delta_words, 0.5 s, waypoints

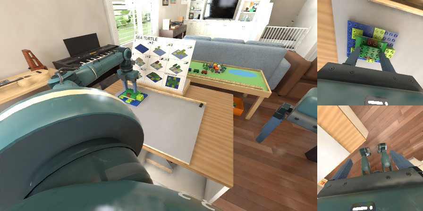R 260 218 107, 0 100 0, 61 0 -79, 110. L -170 393 624, 1 100 1, 89 -1 -45, 57. Base. Head 52 40. Camera 465, 0 64 77, 100 0 0

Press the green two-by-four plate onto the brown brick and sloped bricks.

R away 1 tipaway 0 L down 15 near 1 tipaway 0 close 10 B500500500
